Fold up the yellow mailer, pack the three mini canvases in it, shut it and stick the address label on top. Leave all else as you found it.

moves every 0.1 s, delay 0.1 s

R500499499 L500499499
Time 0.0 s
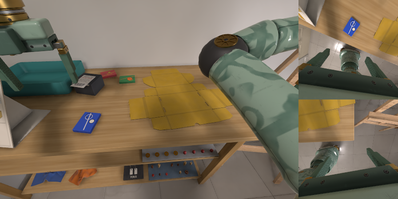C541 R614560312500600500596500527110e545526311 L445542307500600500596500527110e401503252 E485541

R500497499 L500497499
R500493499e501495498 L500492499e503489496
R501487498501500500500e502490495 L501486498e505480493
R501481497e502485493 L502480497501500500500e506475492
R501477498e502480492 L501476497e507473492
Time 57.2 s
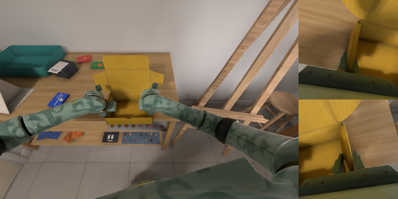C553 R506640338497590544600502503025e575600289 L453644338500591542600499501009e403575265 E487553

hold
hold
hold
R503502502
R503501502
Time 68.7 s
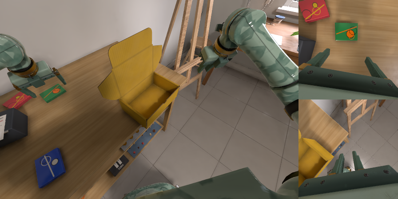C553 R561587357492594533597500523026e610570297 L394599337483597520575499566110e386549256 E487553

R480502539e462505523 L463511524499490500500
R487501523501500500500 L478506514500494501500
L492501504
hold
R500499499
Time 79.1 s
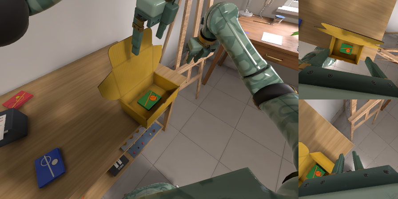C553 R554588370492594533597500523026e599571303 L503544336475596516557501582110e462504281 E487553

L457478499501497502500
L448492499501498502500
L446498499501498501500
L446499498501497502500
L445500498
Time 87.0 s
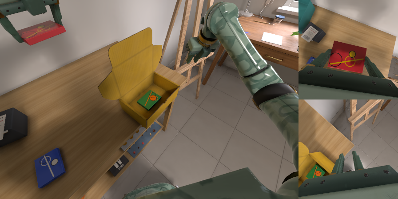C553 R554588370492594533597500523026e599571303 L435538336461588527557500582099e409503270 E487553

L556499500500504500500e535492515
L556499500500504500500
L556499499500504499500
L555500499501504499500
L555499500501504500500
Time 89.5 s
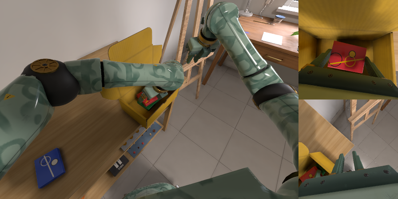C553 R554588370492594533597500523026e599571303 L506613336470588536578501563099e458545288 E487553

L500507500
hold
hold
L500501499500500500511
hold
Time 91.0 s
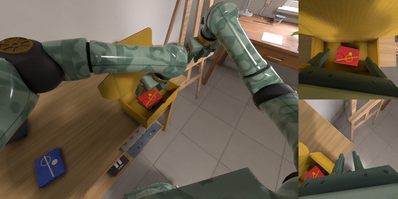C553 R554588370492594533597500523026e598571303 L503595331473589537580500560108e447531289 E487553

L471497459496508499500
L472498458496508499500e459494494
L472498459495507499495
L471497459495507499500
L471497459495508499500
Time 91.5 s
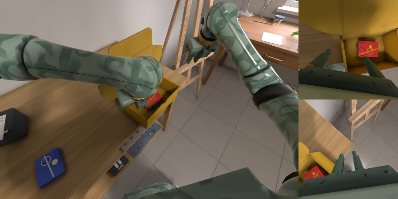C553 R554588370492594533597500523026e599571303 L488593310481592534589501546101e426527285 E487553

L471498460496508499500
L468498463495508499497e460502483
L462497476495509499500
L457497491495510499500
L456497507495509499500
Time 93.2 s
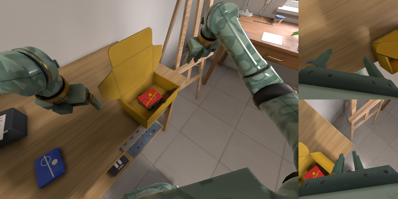C553 R554588370492594533597500523026e599571303 L448590303496597524599500516098e385535257 E487553

B499498502
B498493507
L501499499 B496485515
B493477524
B491470532
B489464538
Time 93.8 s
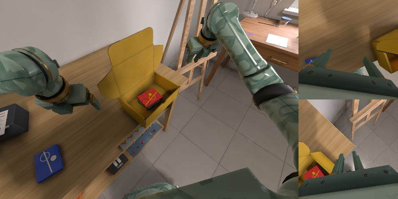C553 R554588370492594533597500523026e599571304 L448590303496597524599500516098e387535255 E487553

B488458543
B487453548
B486449552
B486449552
B486448553
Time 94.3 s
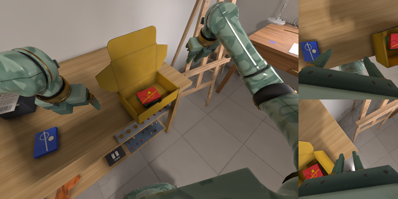C553 R554588370492594533597500523026e600571304 L448590303496597524599500516098e387535254 E487553

B486450552
B487453549
B488456545
B489461540
B490467533
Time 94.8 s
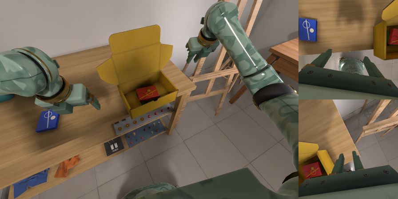C553 R554588370492594533597500523026e599571304 L448590303496597524599500516098e386535255 E487553

B492474527
B494482519
B497491509
hold
hold
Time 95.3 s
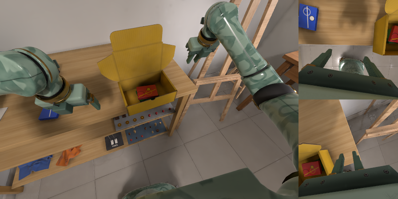C553 R554588370492594533597500523026e598571303 L448590303496597524599500516098e385535257 E487553

hold
hold
hold
R500501500 L500501500
Re498498497 Le501499499
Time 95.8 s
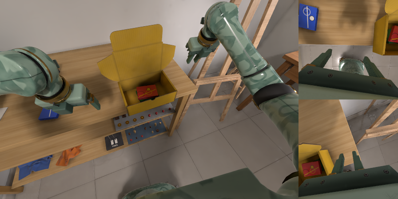C553 R554588370492594533597500523026e599571303 L448590303496597524599500516098e385535257 E487553

Re497495494 Le502496497
Re496492492 L500500499e502494496
Re496492491 Le502494495
Re496490491 Le503493495
Re497489491 L500500499e503493495
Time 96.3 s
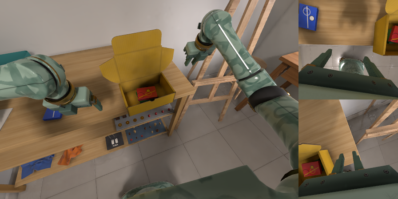C553 R554595374492594533597500523026e596574302 L447598306496597524599500516098e386539258 E487553

Re497489492 Le503493495
Re497490492 Le503493496
R500499499e498491494 Le502494496
Re499492495 L500498500e502495497
Le501496498
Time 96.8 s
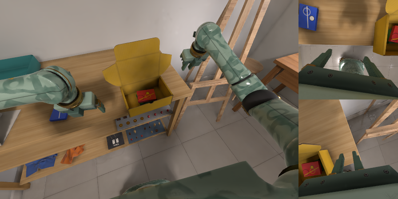C553 R553604377492594533597500523026e594578302 L446607310496597524599500516098e386545260 E487553

hold
L500500499
hold
hold
hold
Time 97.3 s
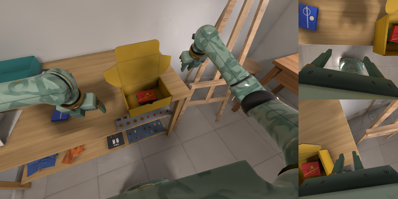C553 R552606378492594533597500523026e594579302 L446608310496597524599500516098e386545260 E487553

L478504506
L456509512
L448511514
L448511515
L448511515
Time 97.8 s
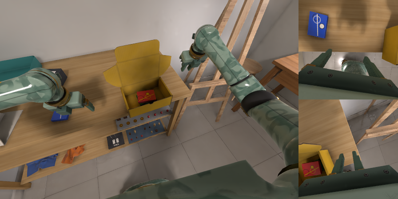C553 R553606378492594534597500523026e594579302 L426613316497597524599500516098e380548250 E487553

L449511515
L449510515
L449510515
L449511515
L452510513
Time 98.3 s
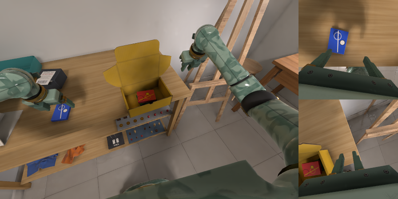C553 R552606378492594534597500523026e594579302 L398619325497597524599499516098e378550244 E487553

L470505508
L490501503
hold
L501499500
L500503500
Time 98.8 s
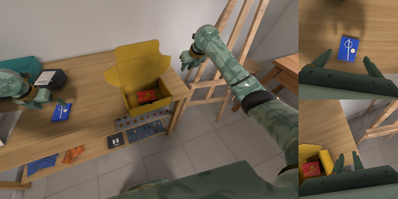C553 R552606378492594534597500523026e594579302 L390621327496597524599500516098e378551244 E487553

L497518502500499500500
L495532504500498500500
L496531504
L498522503
L499518502
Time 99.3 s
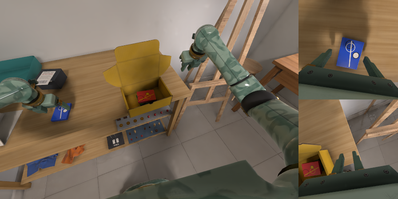C553 R552606378492594534597500523026e594579302 L389633329496597524598500518098e381557247 E487553

L500517502
L500510502
hold
hold
L501499499500500501460
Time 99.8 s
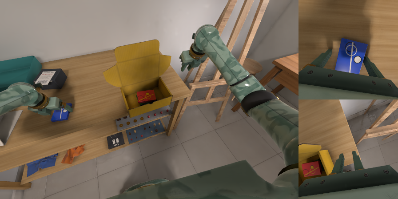C553 R552606378492594534597500523026e594579302 L388638329496597524598500518098e382559248 E487553

L500499500500500500460
L500499500500500500460
L500500500500500500490
L500500499500500500490
L500499499500500500490
hold
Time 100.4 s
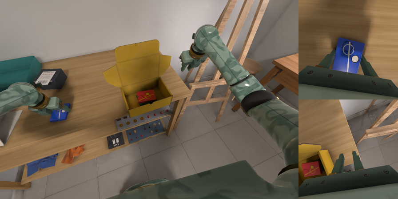C553 R552606378492594534597500523026e594579302 L388638329496597524598500518074e382559248 E487553

hold
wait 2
L501486499
L501472498e493484495
L501465496
L505468496
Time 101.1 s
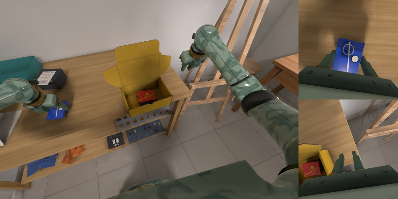C553 R552606378492594534597500523026e594579302 L389629329495597524598500518074e380554247 E487553

L522475497500498500500
L542483497500497500500
L552488497499498500500
L554488497499498500500
L553488497500497499500
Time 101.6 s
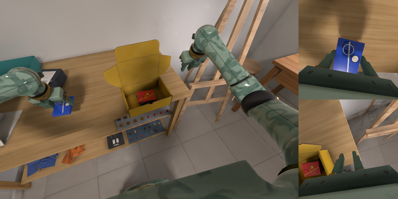C553 R552606378492594534597500523026e594579302 L409619327494597524598501522074e381551250 E487553

L553488497500497499500e512493522
L555488497500497500500
L554487498500497500500
L554487499
L553489500499498499500
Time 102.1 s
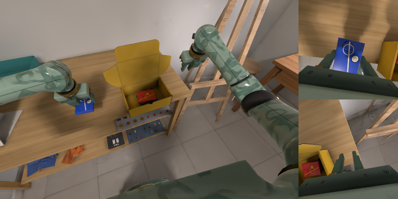C553 R552606378492594534597499523026e594579302 L438612326493597524596500527074e390548264 E487553

L553492506500497500500
L552494512500497500500
L551496518500497499500
L549499522500497499500
L549499524501498500500
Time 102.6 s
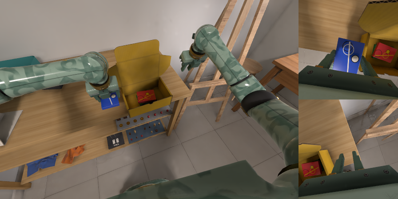C553 R552606378492594534597499523026e594579302 L466610334492597522595500533074e411546281 E487553

L549499524501498500500
L548500524501497499500
L548500525501497499500
L548501524501498500500
L545506523501498500500
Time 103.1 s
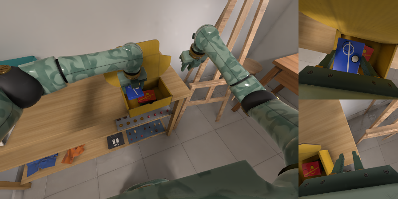C553 R552606378492594534597499523026e594579302 L492610347490597521593501537074e441548290 E487553

L533523517
L518539509501499499500
L506539504
L500530501
L498522500
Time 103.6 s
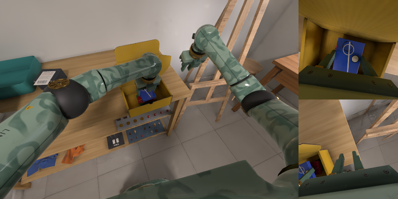C553 R552606378492594534597499523026e594579302 L502626352491597522592500539074e459557288 E487553

L499516500
hold
L499503499
L499503500500500500500
hold
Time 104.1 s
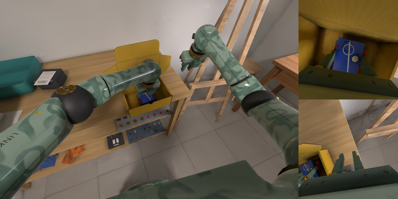C553 R552606378492594534597500523026e594579302 L502630352490597522592500539074e460559287 E487553

hold
L499503500500500500520
hold
hold
hold
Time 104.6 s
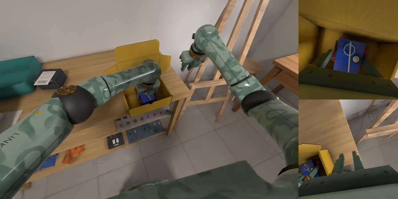C553 R552606378492594534597500523026e594579302 L502630352491597522592500539094e461559287 E487553

L499499500
L499485500
L499469500
L499461499
R499498499500499500500 L498462499500501500493e486477505
R497496500499493499500 L490472494502506499500
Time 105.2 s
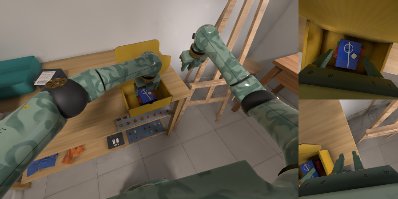C553 R552605378492594534597500524026e594578302 L502617352491597523592500539094e455552290 E487553

R494492501499486498500 L481481488504512498493
R492490502499483498500 L476485485505515497500
R492490502498482498503 L476486484506516497493
R493490501498482498500 L477486484506516498500
R492490501499482498500 L477486485505516498494
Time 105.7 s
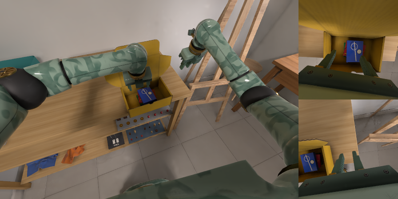C553 R549601379487595528587497549029e591574306 L492608345501595533599494516074e428548288 E487553

R492490501499482498500 L477486485505516498500
R493490502499483498500 L477486485505516497493
R493490502499483498500 L476486484505516497500
R493490501499482498500 L476486485506515498494
R493490501499482498500 L477487485506515498500
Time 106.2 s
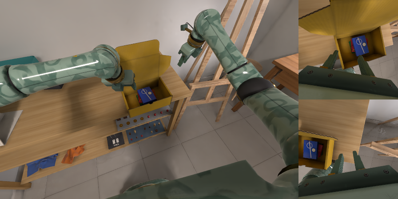C553 R545596380482596521566496575029e587570310 L479600337516590540598489485055e405548277 E487553

R493490502498483498503 L478487485505516498493
R492490502498483498500 L477486484505516497500
R492490502499483498500 L477486485505515497493
R492490501499483498500 L478487486505515498500
R493490501499482498500 L479488489506516498495
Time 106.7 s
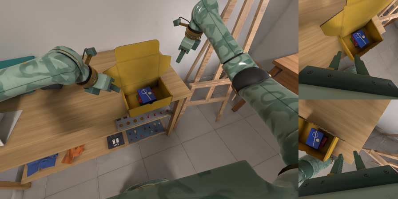C553 R541591381481597512538496593032e581563314 L467592329532585543589488457041e389549262 E487553

R493490502499482499500 L480490494505516497500
R493490502499483498500 L481491500505516497500
R493490502499483498500 L483493507506516498500
R493490502499483498503 L485495514506515498500
R492491501499483498500 L488497520506515497500
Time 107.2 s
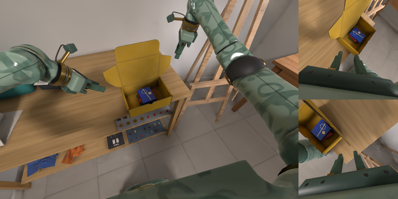C553 R537586382481598503505498600032e573555318 L457588329548578539572491431036e382551253 E487553

R493491501499482498500 L489498524506516497500
R493490502499483498500 L489500526506516498500
R492490502499483498500 L489499528506515498500
R492490501499482498500 L489500528506515498500
R493491501499484498500 L490500526506514498500
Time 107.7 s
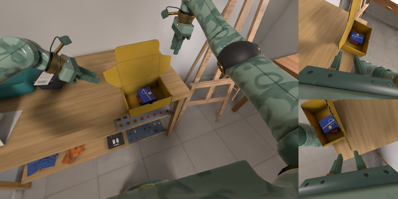C553 R533581383485599496472500596035e563545319 L450587343562572531549495413036e389555261 E487553

R496494501499490499500 L494499516504509499500
R499497500
L501499499501500500500
hold
hold
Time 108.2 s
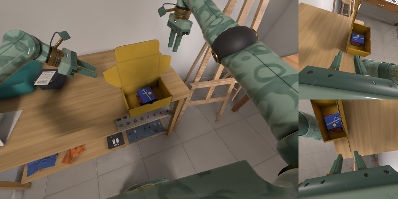C553 R532579383487599493461502592035e559540320 L448587349567569527539499408036e392556264 E487553

R498510500 L505507503
R496519500500500499500 L512514506499500500500
R496523501499500499500 L515516508
R495523501 L515516508499500500500
R495522500 L514516507
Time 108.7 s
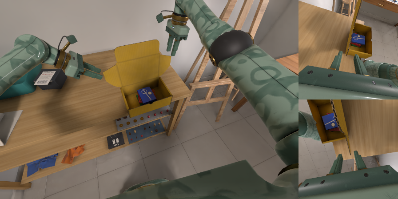C553 R530587384488599492461503592035e556543319 L453593352567570526539498408036e397559268 E487553

R496521500500501500500 L513515507500500500500
R498513500 L508509504
R499504500500500500500
L500499499500500500500
R499498499500500500465 L500499499500500500464
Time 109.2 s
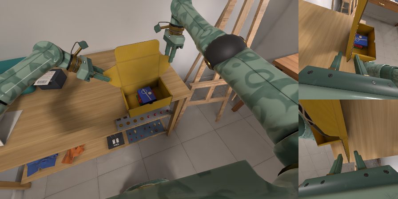C553 R529595384488599492461503592035e555544319 L457598354567570526539497408036e400561270 E487553

hold
hold
hold
hold
hold
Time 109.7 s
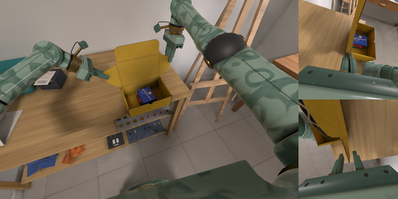C553 R528594384488599492461503592002e554544319 L458598354567570526539497408003e400561270 E487553

hold
hold
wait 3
R501500498
hold
hold
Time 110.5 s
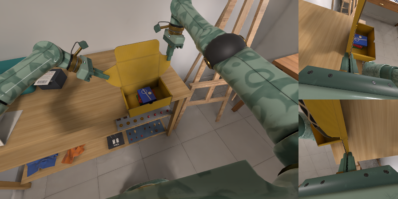C553 R529594384488599492462503592002e555545319 L458598354567570526539497408002e400561270 E487553

hold
R501500496500508500500 L501499497500492501500e489497492
R502500492501515500500 L503500494501484501500
R503500489502518500500 L505500491502481501500
R503500489501519500500 L506500491501481501500
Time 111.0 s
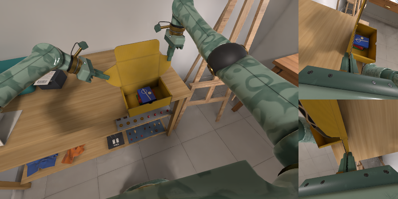C553 R529594382487599495475501597002e563555318 L458598353561570537553499415003e394560265 E487553

R502500490501520500500 L506500491501481500500
R502500491501520500500 L506500492501482501500
R501500490501520500500 L507501492501482501500
R501500490501519500500 L507501493502481501500
R500500490502519501500 L507501493502481501500
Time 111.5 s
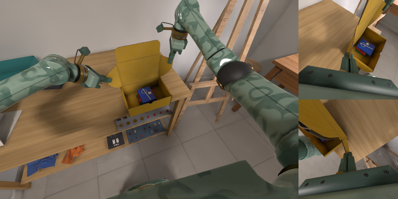C553 R530594376485599503511499599002e573564315 L462598348544569558579502438003e391559261 E487553

R500500490501520501500 L508502494502482500500
R500500491501520501500 L508502495502481500500
R499500491501520501500e508508494 L508502495502481500500
R499501491501519501500 L508502495503481500500
R498501491502519502500 L508502496503481500500
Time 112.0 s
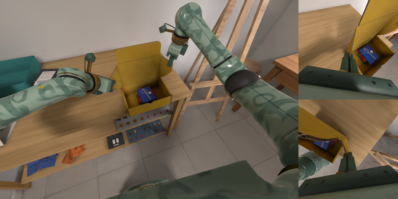C553 R529595371485598512544496590002e579569312 L466599346521566572595504469003e396567264 E487553

R497501491502520502500 L508502497503481500500
R497501492501520502500 L508502497503482500500
R497501492502519503500 L509503496504482500500
R497502492502519503500 L509503497504482500500
R497502492503519504500 L509504497505481500500
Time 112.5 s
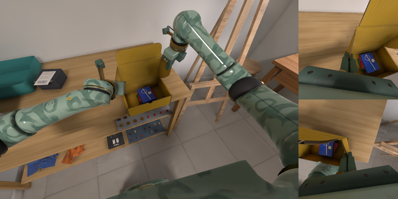C553 R527596366485597521573496569002e584573309 L471599344495560580600504504003e411577269 E487553

R497503492504518505500e505511493 L509505497507482500500
R497504492505518505500 L509505497507483500500
R497504491505518506500 L508506497507483500500
R499506491507514506500 L507508495509486501500e527515498
R501509491510510507500 L506510493512490504500
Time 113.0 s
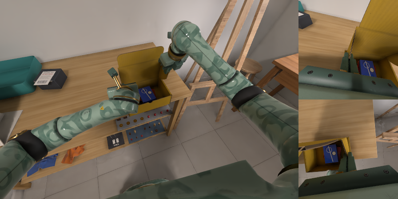C553 R524598361484592535591500542002e588580304 L476601343469549581593499536003e428588269 E487553

R503511490513506507500 L504512492514495506500
R506513490515503507500 L503513491516498507500
R506515490516501506500 L501514492516499508500
R506516491517500506500 L501515492517499509500
R506517493517500506500 L500516493517499509500e507507495
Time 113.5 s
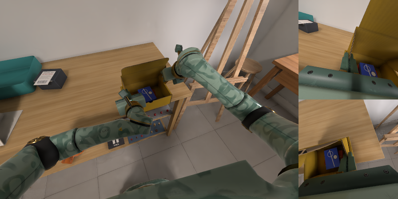C553 R526605356475576560593502537002e599591288 L478608339461520590592498540003e431592266 E487553

R506516494516500505500 L500515494516500508500
R504510496510500503500 L499509497510499506500
hold
R502501500500501500500 L498501500
L498501500500499500500
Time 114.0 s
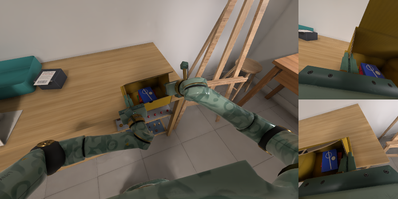C553 R527610354469562572592501538002e605594279 L479612337461500592592499539003e433594265 E487553

hold
R502500500500501500522
hold
hold
hold
hold
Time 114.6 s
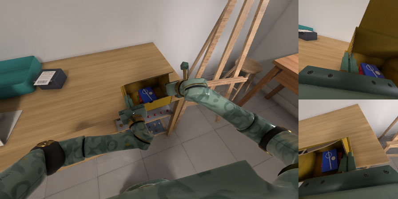C553 R527610353469561573593501538021e605594279 L479612337461500592592499539003e433594265 E487553

R500500500
R500498498
R506485484
R514471472499499499500
R523464476497497496500
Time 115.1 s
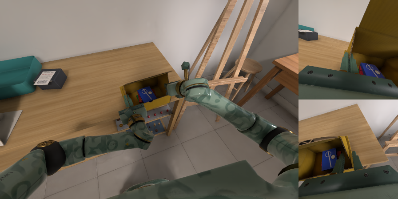C553 R530606349470562573593502537024e609592277 L479612337461500592592499539002e433594264 E487553

R530465488495495493500
R534466501493493490500
R534467508491492487500
R525471509491490487500
R512476507492488488500
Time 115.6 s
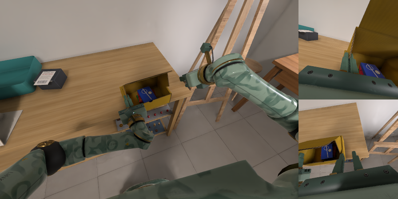C553 R546588347474574562587491548024e621573284 L479612337461500592592499539002e433594265 E487553

R502482504493487489500
R497487502494485489500
R494489501495485489500
R492488500495485490500
R491488500495485490500
